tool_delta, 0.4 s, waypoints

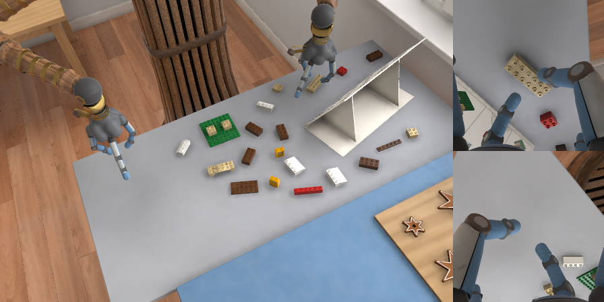R -487 1075 825, 0 100 0, 93 0 38, 41, tips 0 -30 179, 146 0 157, 0 30 179, -146 0 157. L 258 1142 1183, 0 100 -1, -79 1 62, 44, tips 0 32 178, 143 0 160, 0 -32 179, -146 0 158. Base. Camera 1197, -8 81 59, 100 9 0

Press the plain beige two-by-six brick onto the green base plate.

R500501500500500500501t500501500i500500499m500500500r499500499 L499499506500500500501i503500497m500500500r500500499 B500500500
